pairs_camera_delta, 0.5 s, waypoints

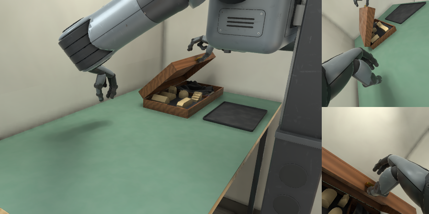R 160 -250 1297, -61 53 58, -58 -80 12, 53, tips 17 10 123, 27 80 125, 6 80 125, -13 40 67. L -205 -41 1032, -3 94 34, -54 27 -80, 30, tips 17 -24 123, 26 -70 125, 6 -70 125, -13 -40 67. Base. Camera 1224, 4 -94 -34

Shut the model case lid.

R: position x=+4 y=+6 z=-1 rotation rx=+0.2 ry=-0.2 rz=+0.5 grip=+13 thumb thumb_x=+1 thumb_y=-7 thumb_z=-1 index index_x=+1 index_y=+5 index_z=+0 middle middle_x=+0 middle_y=+4 middle_z=+0 ring ring_x=+0 ring_y=+0 ring_z=+0 | L: position x=+0 y=+0 z=+0 grip=-1 thumb thumb_x=+0 thumb_y=+0 thumb_z=+0 index index_x=+0 index_y=+0 index_z=+0 middle middle_x=+0 middle_y=+0 middle_z=+0 ring ring_x=+0 ring_y=+0 ring_z=+0 | base forward=+0 left=+0 turn_left=+0.0
